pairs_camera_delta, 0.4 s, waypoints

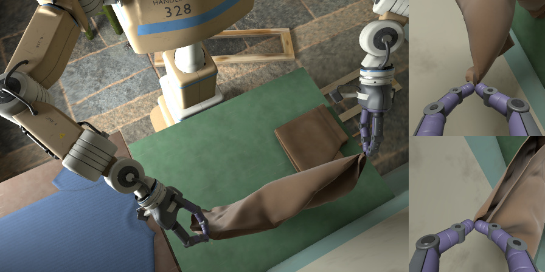R 0 221 632, 67 62 41, 15 -65 74, 0, tips 0 -12 145, 0 4 145. L 370 26 625, 11 93 35, 17 -37 91, 0, tips 0 6 147, 0 -11 148. Base. Camera 1159, 1 -33 -94

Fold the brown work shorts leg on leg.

R: position x=-13 y=-11 z=+52 rotation rx=+2.0 ry=-2.2 rz=-2.1 thumb thumb_x=+0 thumb_y=+24 thumb_z=-13 index index_x=+0 index_y=-33 index_z=-23 | L: position x=-13 y=-11 z=+51 rotation rx=+3.5 ry=-12.0 rz=-3.0 thumb thumb_x=+0 thumb_y=-14 thumb_z=-7 index index_x=+0 index_y=+23 index_z=-11 | base forward=+0 left=+0 turn_left=+0.0
